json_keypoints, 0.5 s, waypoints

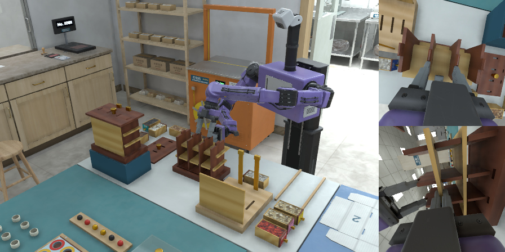R 609 20 142, 93 36 0, 0 0 -100, 7. L 644 34 213, 40 15 -90, 34 -94 0, 57. Base. Camera 1497 1310 1009, -46 -77 -44, -85 53 -3
{"right": {"points": [496.6, -23.5, 142.8, 608.7, 19.7, 156.2, 608.6, 19.7, 128.8]}, "left": {"points": [595.1, 17.0, 321.1, 657.0, -1.9, 212.9, 630.4, 70.7, 212.6]}, "base": [0.0, 0.0, 0.000]}

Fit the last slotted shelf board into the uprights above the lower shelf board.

{"right": {"points": [531.0, -10.3, 141.4, 643.3, 31.8, 151.3, 643.3, 31.8, 131.3]}, "left": {"points": [598.3, 18.5, 313.2, 659.2, -0.8, 204.5, 632.4, 72.0, 204.3]}}
